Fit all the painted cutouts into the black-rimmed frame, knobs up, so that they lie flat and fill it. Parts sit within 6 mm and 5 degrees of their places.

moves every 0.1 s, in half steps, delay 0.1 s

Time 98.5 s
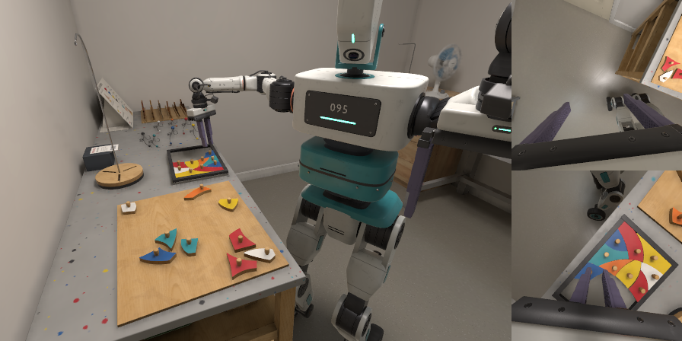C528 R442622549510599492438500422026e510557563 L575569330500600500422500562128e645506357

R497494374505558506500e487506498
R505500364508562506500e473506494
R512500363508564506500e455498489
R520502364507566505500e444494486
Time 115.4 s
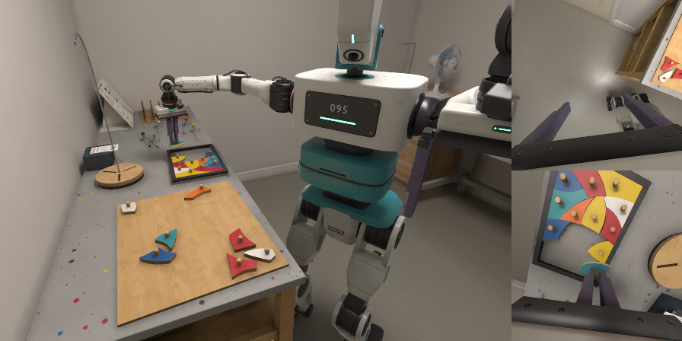C528 R401620556492599511420500440013e482555553 L575569330500600500422500562128e645505358

R482526546504484502500
R489528521501490501500
R494520505
R497512500
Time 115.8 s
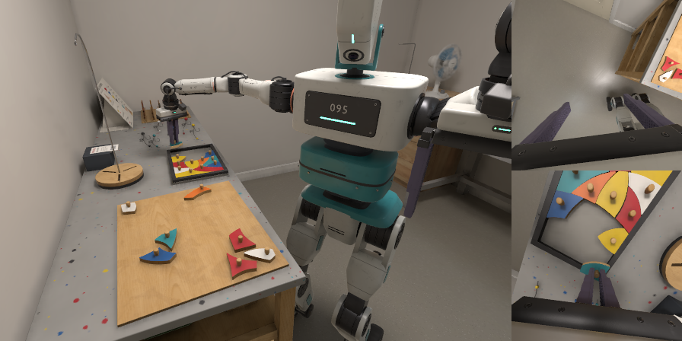C528 R398625565490599511427500432013e480556552 L575569330500600500422500562128e645505358

R499506499
hold
hold
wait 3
R500506500
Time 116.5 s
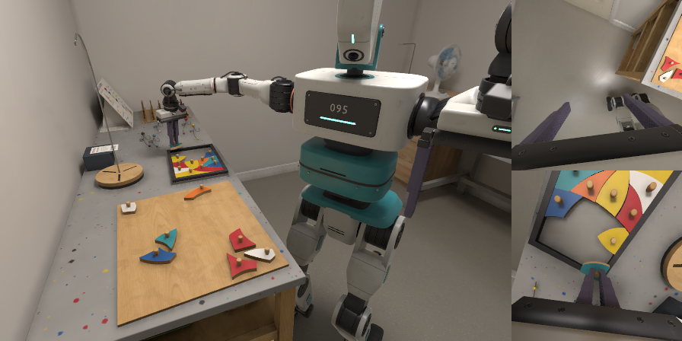C528 R398627565490599511427500432013e480556552 L575569330500600500422500562128e645505358

R500514500
R500520500
R500524500
R500522500
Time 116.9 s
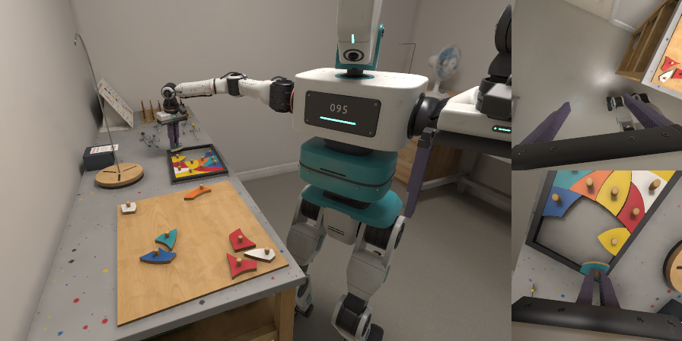C528 R398630565490599511427500432013e479556551 L575569330500600500422500562128e645505358

R500520500
R500518500
R497516500
R496510501
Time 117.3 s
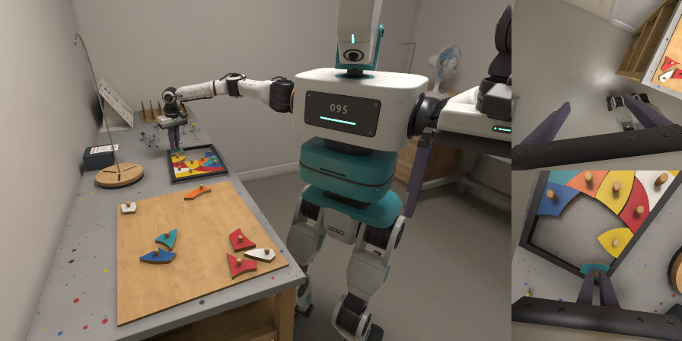C528 R398634565490599511427500432013e479557551 L575569330500600500422500562128e645505358

R494506503
R494502503
hold
R497500500
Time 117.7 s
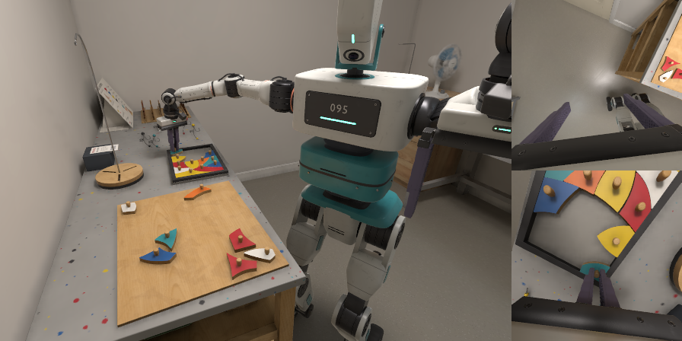C528 R397635566490599510426500432013e478557550 L575569330500600500422500562128e645505358

R497500500501500501500
hold
hold
R497500500500500500514
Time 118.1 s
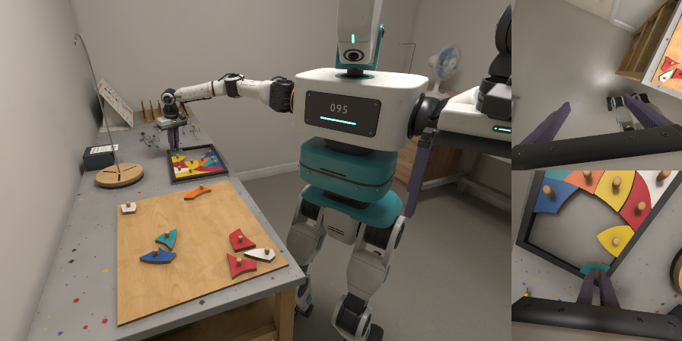C528 R397635566490599511426500432013e477557550 L575569330500600500422500562128e645505358

hold
hold
hold
hold
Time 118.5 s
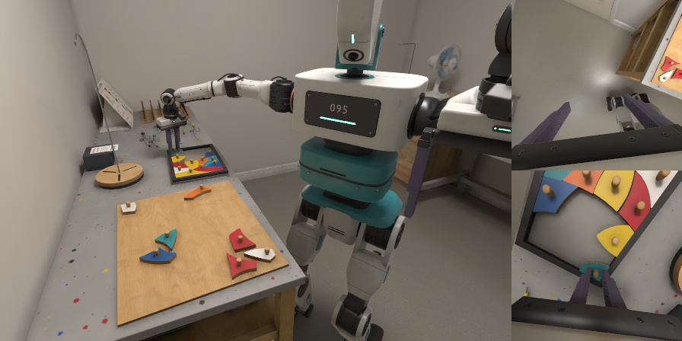C528 R397635565491599511426501432027e477557550 L575569330500600500422500562128e645505358

hold
R500488500
R500470500e508502503
R503450495500498500500
R505440482
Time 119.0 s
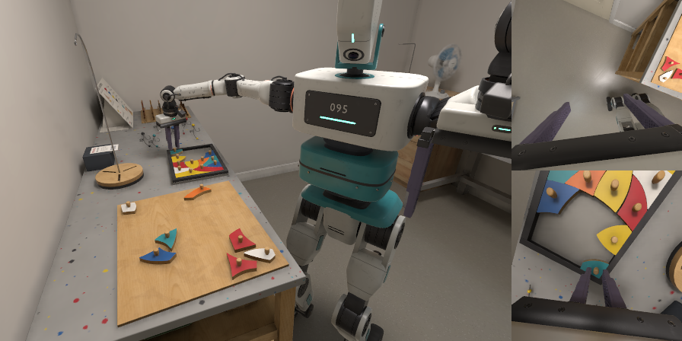C528 R397631565490599511427500432027e478557550 L575569330500600500422500562128e645505358

R512450457499494499500
R517466426499488499500
R523482396499484499500e518502511
R528494376497482497500e507504505
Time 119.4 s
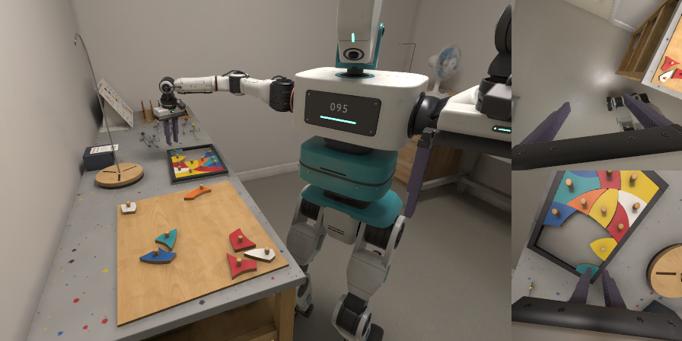C528 R400621553490599510431500428027e481555553 L575569330500600500422500562128e645505358

R532500364496480496500e496500498
R532500362496480496500e488498492
R532502359496480496500e475502484
R532502359496480496500e467500478
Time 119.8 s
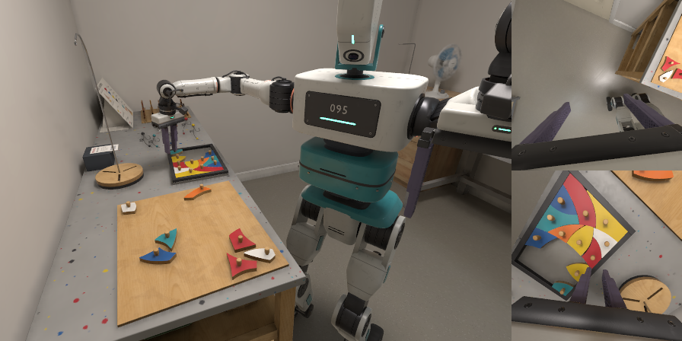C528 R406621524490599507442500418027e481555553 L575569330500600500422500562128e645506358

R532502359496480496500e458498471
R532500359496480496500e450496462
R533500360497480494500e445498453
R532500362497478494500
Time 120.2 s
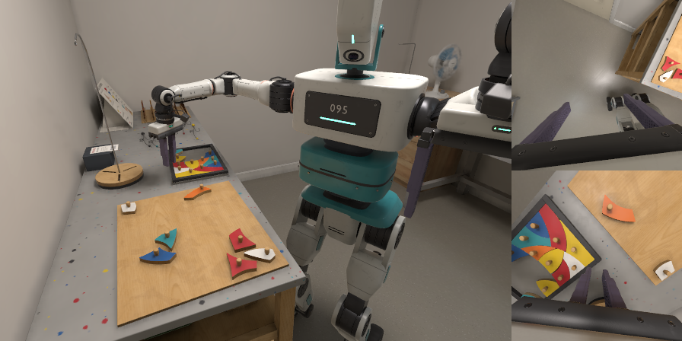C528 R413621494492600504455500411027e473555546 L575569330500600500422500562128e645505358

R532502362496478496500
R532500362496480496500
R533500363497480497500
R532500362497480497500
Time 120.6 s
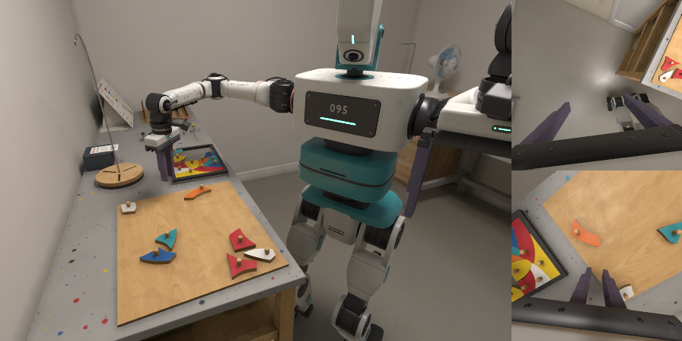C528 R421621464495600502470501405027e459554532 L575569330500600500422500562128e645506358

R532500362497480497500e449494398
R532500362499480496500e455490390 Le500496500
R532500367499480496500e467490388
R528500373497482497500
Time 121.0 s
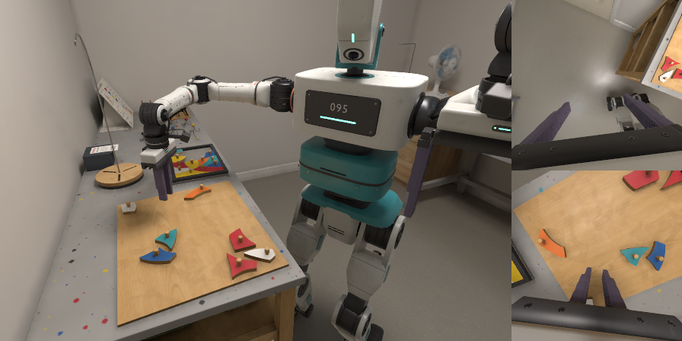C528 R428621434498600501485501401027e448553509 L575569330500600500422500562128e645505358

R525500389497484497500
R521504412497486497500
R515518441499490499500
R508530466
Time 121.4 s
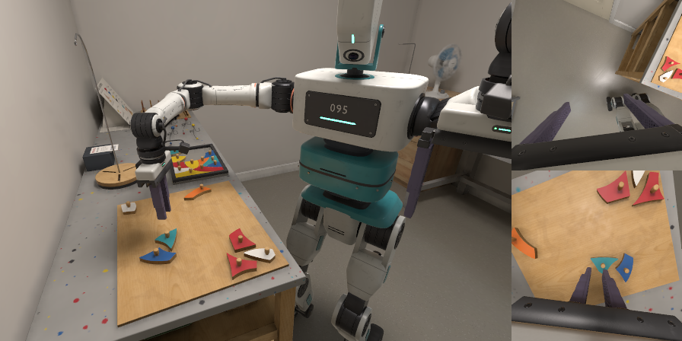C528 R433622412500600501496501400027e444552487 L575569330500600500422500562128e645505358

R502534485499498501500
R499530496
R500524500
R500514500
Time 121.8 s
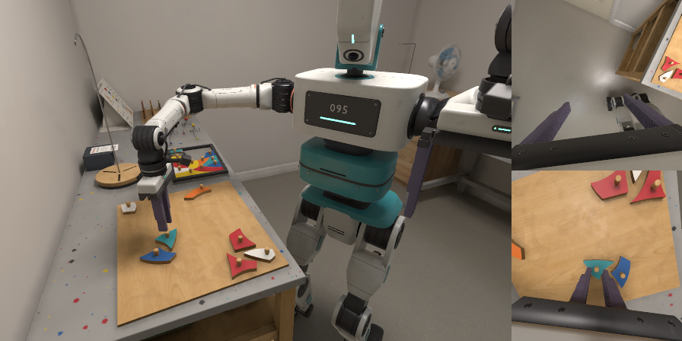C528 R434629409500600501497501400027e444555483 L575569330500600500422500562128e645505358

R500506500
hold
hold
R500512500
R500522500
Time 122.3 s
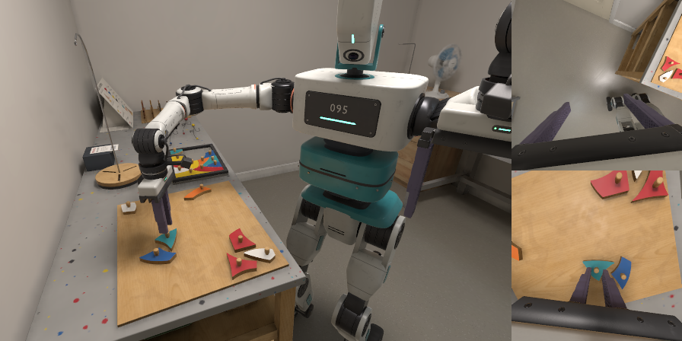C528 R434630409500600500497500400027e444555483 L575569330500600500422500562128e645505358

R501530501
R500528500
R500522500
R500512500
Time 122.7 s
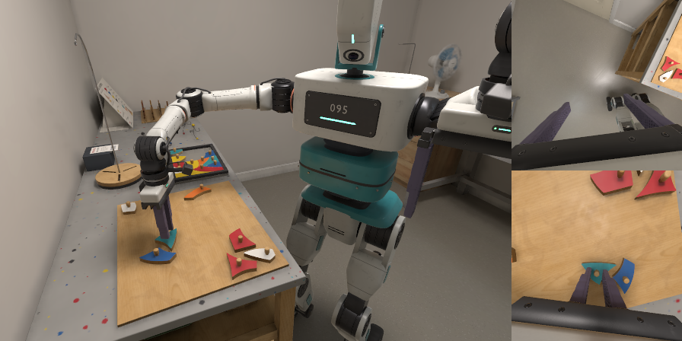C528 R434636409500600500497500400027e445558482 L575569330500600500422500562128e645505358

hold
hold
R500500500499500499474
hold
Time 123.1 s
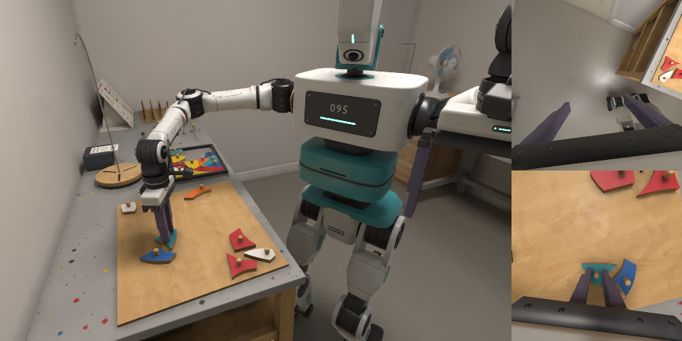C528 R434637409500600500497500400027e445558482 L575569330500600500422500562128e645505358

R500500500500500500500
hold
R500500500
hold
